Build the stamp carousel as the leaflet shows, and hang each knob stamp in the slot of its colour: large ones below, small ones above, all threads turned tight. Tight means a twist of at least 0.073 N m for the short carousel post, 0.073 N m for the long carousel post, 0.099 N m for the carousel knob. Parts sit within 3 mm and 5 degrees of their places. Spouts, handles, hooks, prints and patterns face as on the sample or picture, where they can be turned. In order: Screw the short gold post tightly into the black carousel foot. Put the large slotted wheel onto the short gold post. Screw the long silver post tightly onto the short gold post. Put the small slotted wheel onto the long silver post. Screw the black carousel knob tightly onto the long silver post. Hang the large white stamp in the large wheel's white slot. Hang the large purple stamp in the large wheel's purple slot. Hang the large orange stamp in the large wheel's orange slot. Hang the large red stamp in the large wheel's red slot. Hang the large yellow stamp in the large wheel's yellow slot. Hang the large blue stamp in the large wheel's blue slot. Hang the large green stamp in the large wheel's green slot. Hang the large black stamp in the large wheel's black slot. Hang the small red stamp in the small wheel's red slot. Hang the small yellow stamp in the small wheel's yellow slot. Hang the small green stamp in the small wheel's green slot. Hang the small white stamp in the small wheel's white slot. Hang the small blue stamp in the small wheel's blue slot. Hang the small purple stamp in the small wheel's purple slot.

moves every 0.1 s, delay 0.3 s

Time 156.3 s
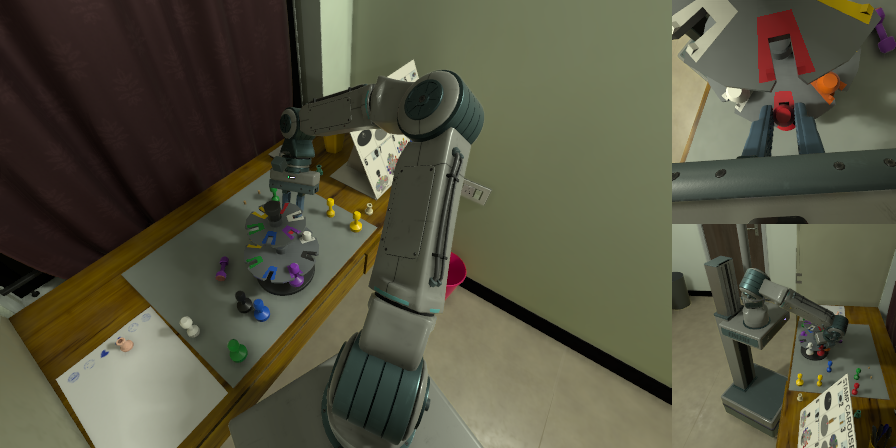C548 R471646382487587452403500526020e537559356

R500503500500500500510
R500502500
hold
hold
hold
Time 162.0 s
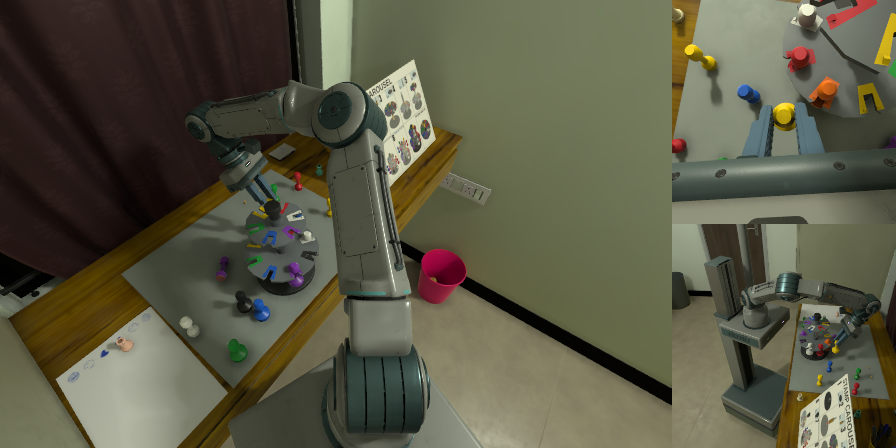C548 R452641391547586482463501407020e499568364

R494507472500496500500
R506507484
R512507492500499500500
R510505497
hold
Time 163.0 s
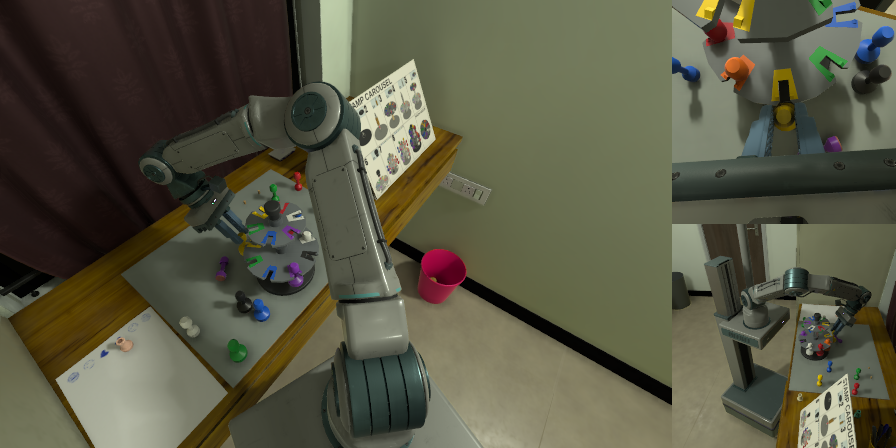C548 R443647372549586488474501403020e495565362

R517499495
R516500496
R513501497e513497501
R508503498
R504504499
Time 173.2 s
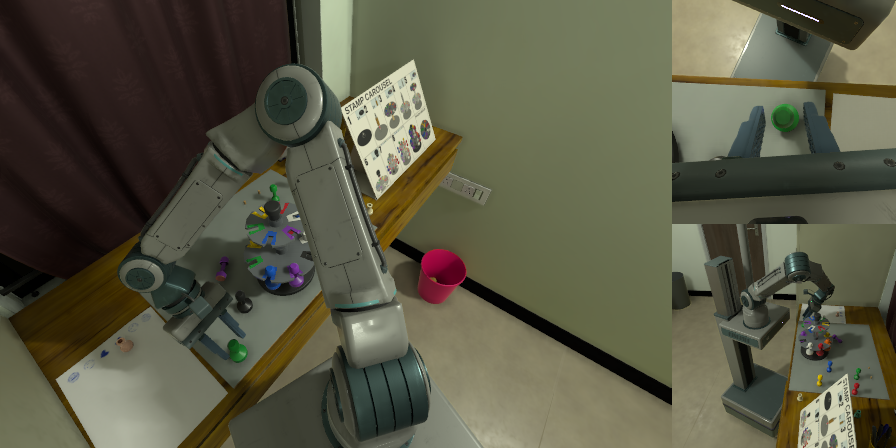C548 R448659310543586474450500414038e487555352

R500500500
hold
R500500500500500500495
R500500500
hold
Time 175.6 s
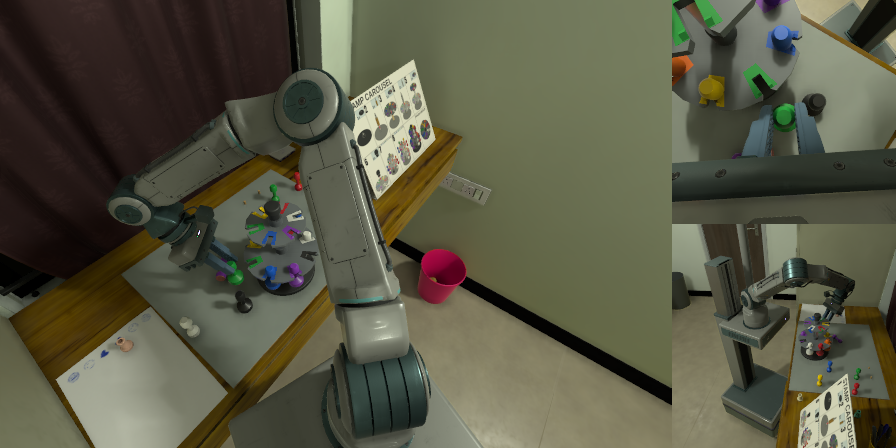C548 R444647351550587499499499400021e494558357

R500500500
R501500500
R504498502
R507498504501500500500
R511498507
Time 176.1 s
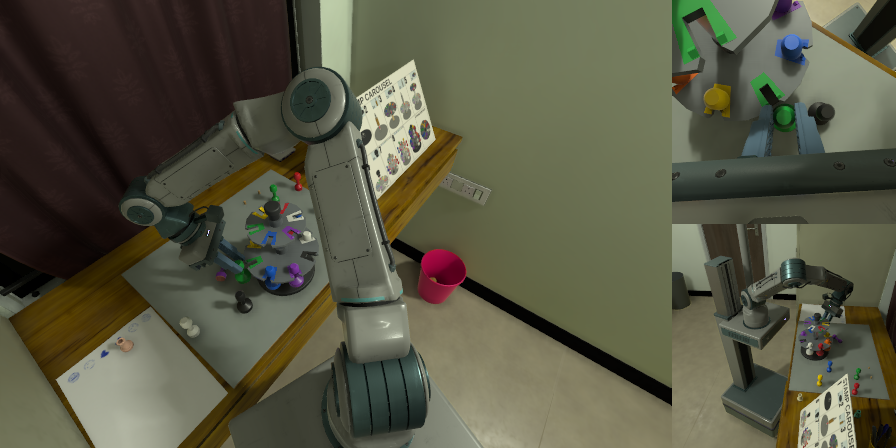C548 R445648352550587500500499400021e495558357

R514499508
R514500508
R512501507
R507503504
R504504502
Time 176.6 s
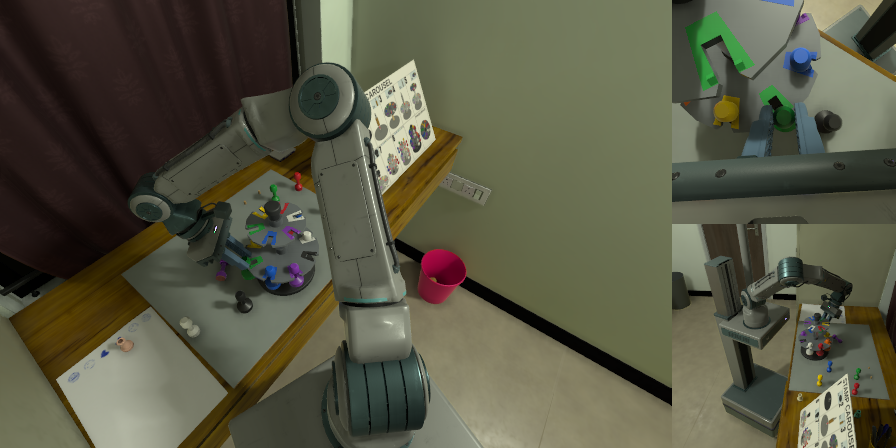C548 R450647355550587500500500400021e500556356

R502504501
R501503501500500500510e501505503
hold
hold
hold
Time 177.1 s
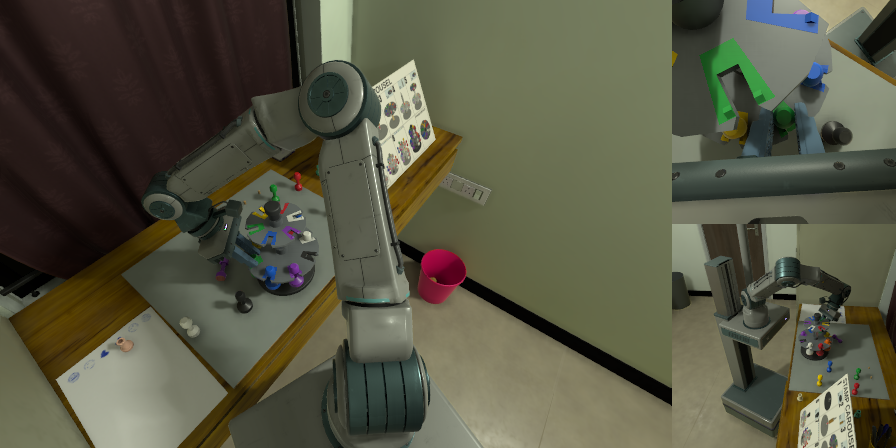C548 R453649356550587500500500400021e502556357

hold
hold
R494495500
R489489499500501500508
R486486497500506498500
R486488493500512496500
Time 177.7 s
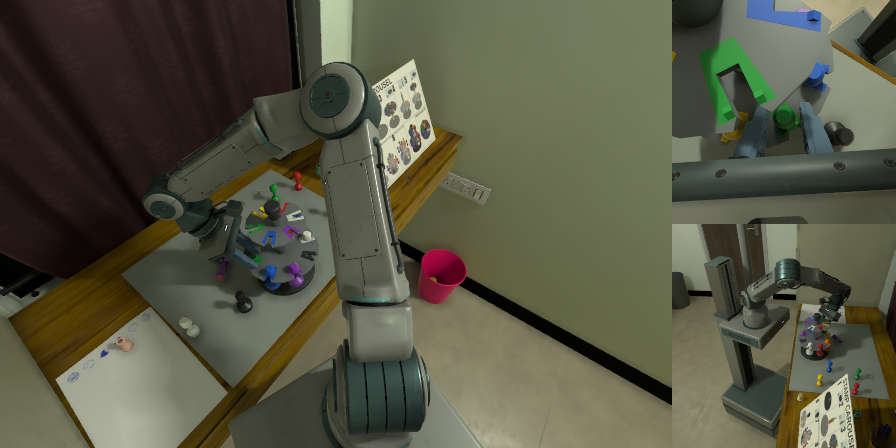C548 R452648356550587500500500400031e501556357

R486492482499521494500
R487497472498529492500e482508502
R493506467497533491500e488511506
R499515469496533492500e495513509
R503517477497527494500e502510508
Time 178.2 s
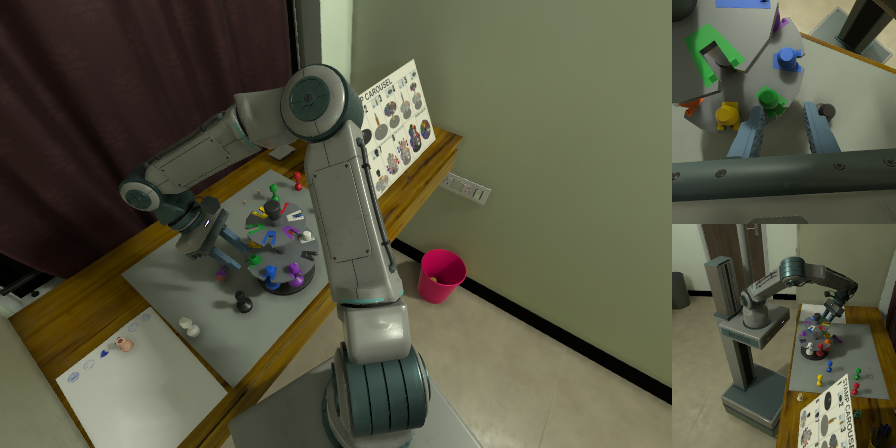C548 R445643350554583485472500404039e494557356

R504513485497520496500
R502507493498511498500
hold
hold
hold
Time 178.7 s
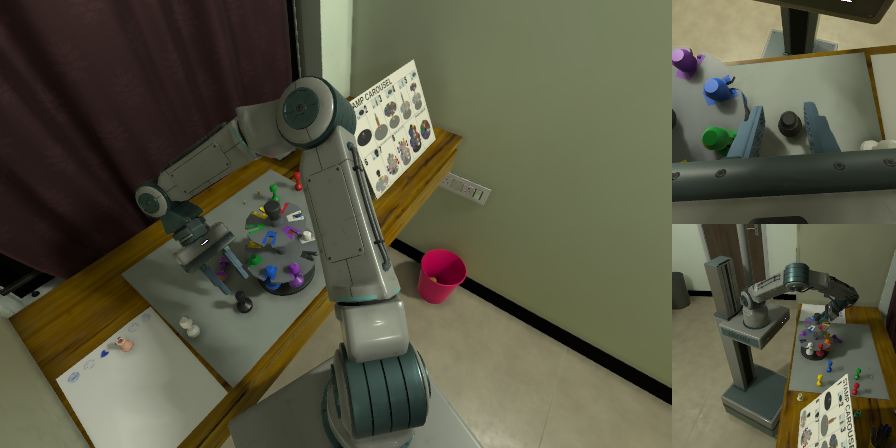C548 R446650339550576458435500424039e493562359

R500506499
R500513498500499500500
R499518498
R499518499
R500515500
R501510500
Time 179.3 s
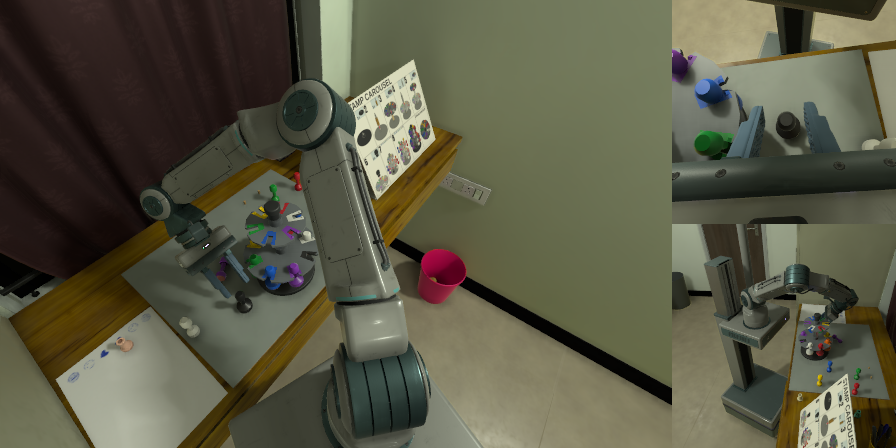C548 R446653339550575458436500423039e492564360

R500505500
R500502499
R500501500
hold
R500500500500500500479
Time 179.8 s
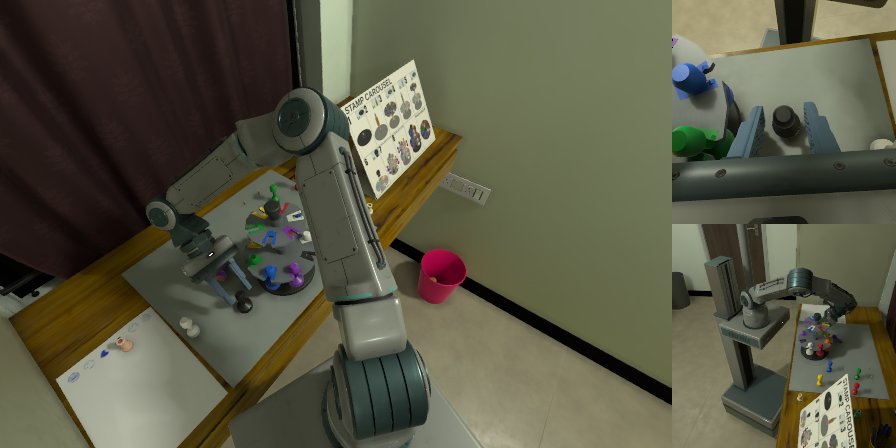C548 R445659338550575458436500423039e490567362

hold
hold
R500500500500500500495
hold
hold
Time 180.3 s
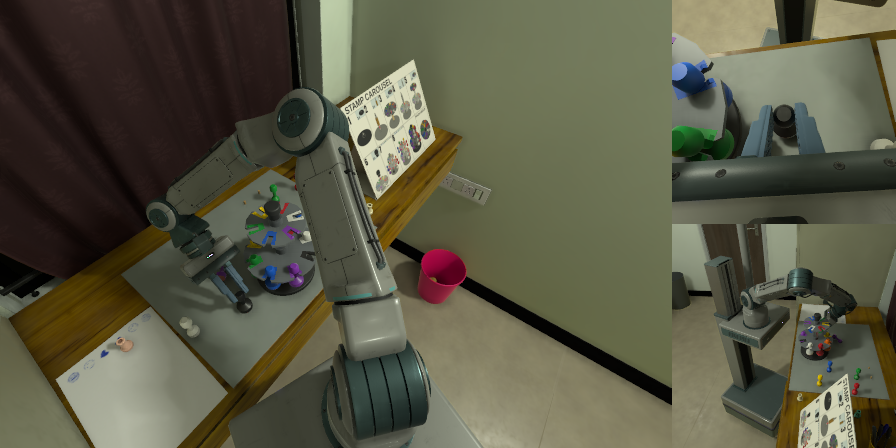C548 R445659338550576458436500423021e490567362

R500492500500501500500e504498500
R500482499500504500500
R499466494500513500500
R499454489500522500500
R501445485500528500500e536462478
R506444485500530500500e542460473
R518450488499529500500
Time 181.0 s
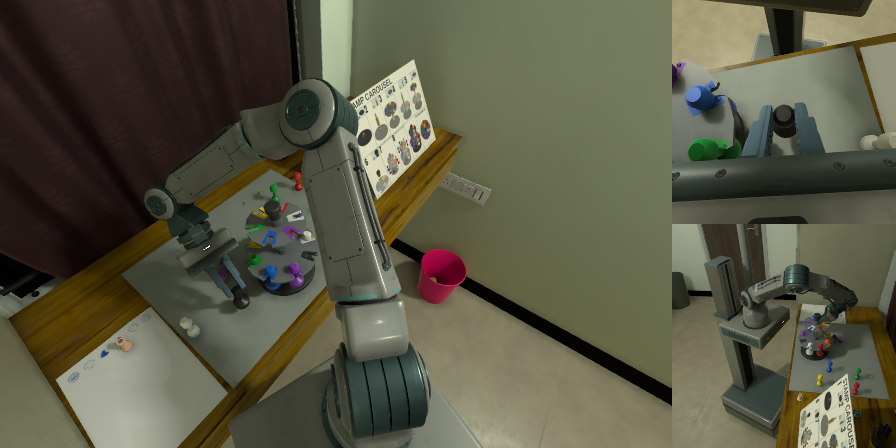C548 R445647336543576450424500435021e497559358

R529458493499529500500
R539467501499529500500
R545473507500530500500e548467447
R549481513499530499500e541473446
R551488518499530499500e530479449
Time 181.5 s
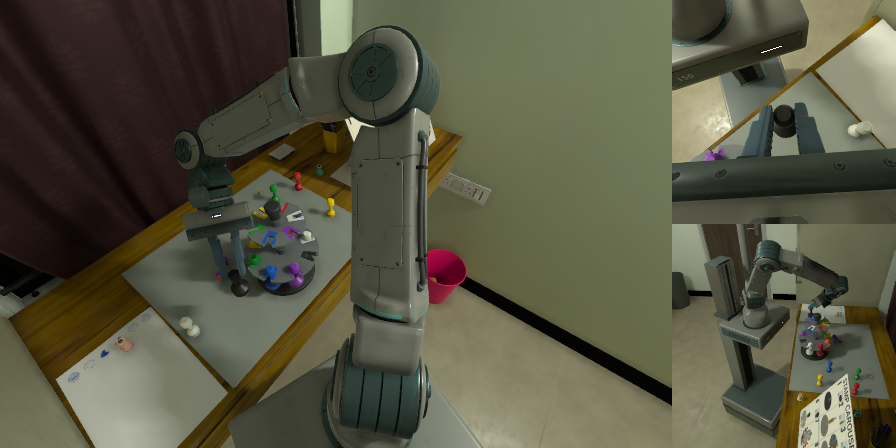C548 R456623332511576436402499482021e520538338

R549501522499530500500e523487460
R546513523500530500500e522494475
R542528524500531500500e525503491
R537538525500531499500e528509502
R531545526500531499500e530515510
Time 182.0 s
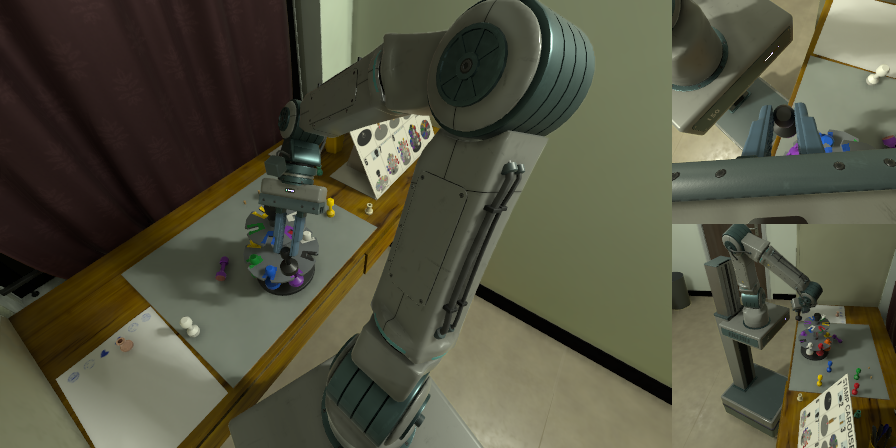C548 R480620341476575439406499535021e536528316

R524545527501530499500e530517513
R512539523501525500500e524517514
R501530518501518500500
R491519512501511499500
R487511507500506499500
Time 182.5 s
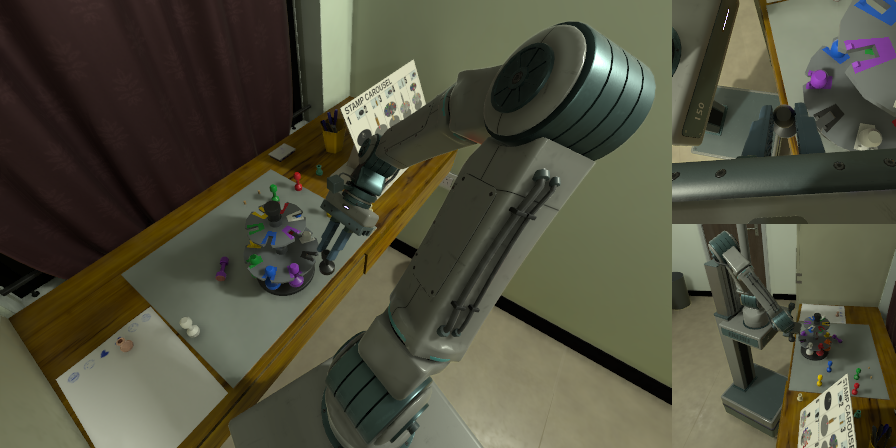C548 R495641354449575458437500577021e551536321

R490505503
hold
hold
hold
R500499500
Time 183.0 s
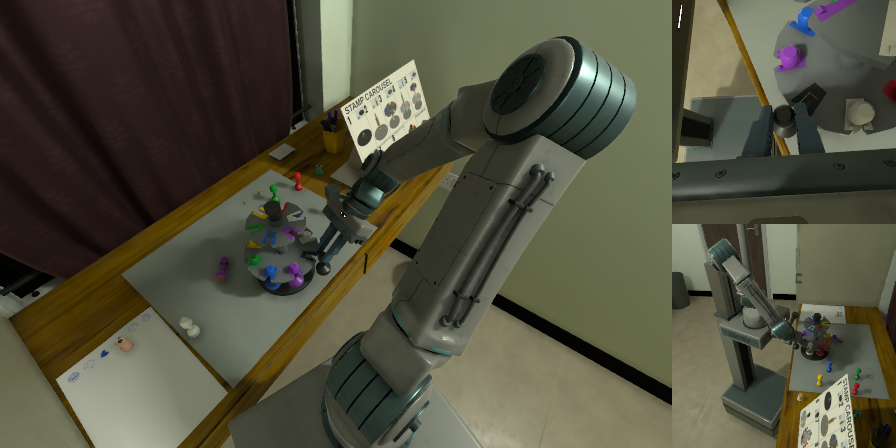C548 R491647358445576464446500584021e552539325

hold
R497499503
R493499505
R488500506
R485500505501500500500
R484500504
R487501504
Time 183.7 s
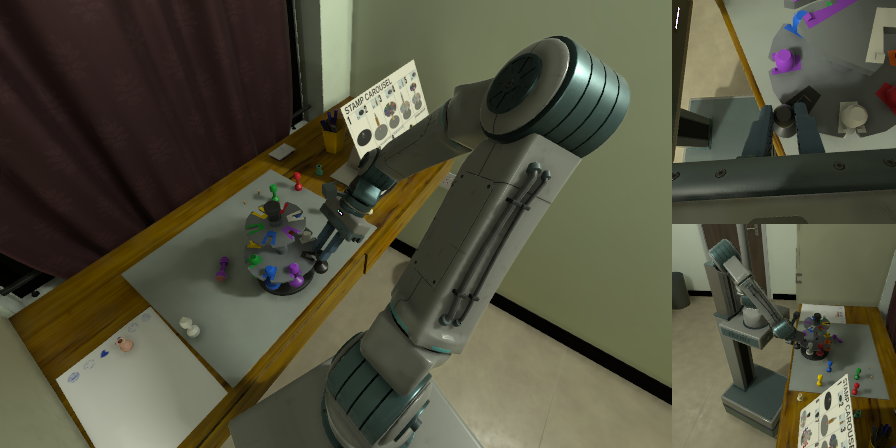C548 R488646359445575464445500584021e551539327

R492503502
R496504501
R499504500
R500503500500500500510
hold
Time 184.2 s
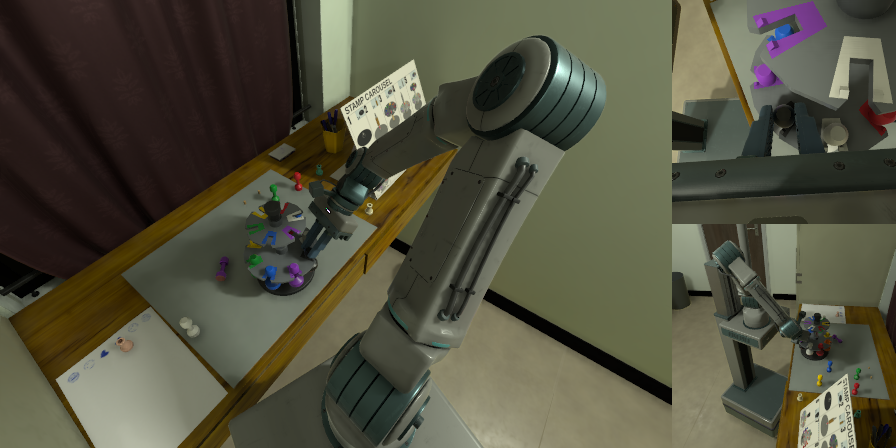C548 R483647361445576465445500584021e549540330

hold
hold
hold
hold
R504495503
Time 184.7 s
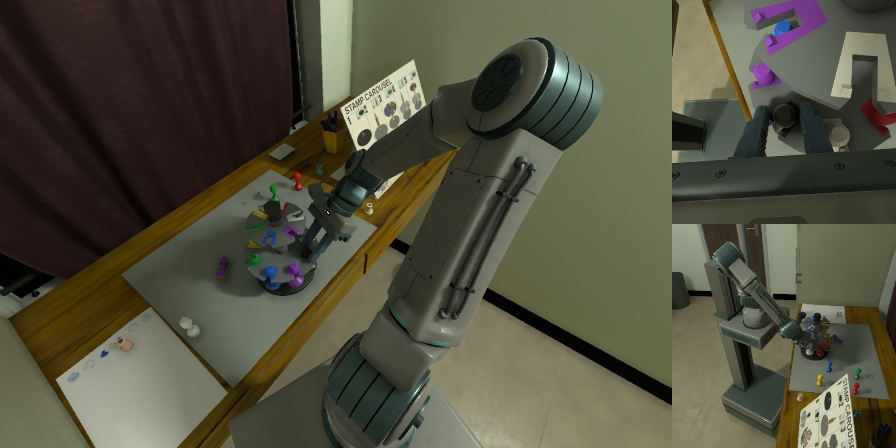C548 R483648361445576465445500584031e550541331

R509489507500500500507
R513485513501499498500
R512485520502498496500e496496496
R506491532504497493500e491501508
R498498545506495491500e486507521
R491504555508494489500
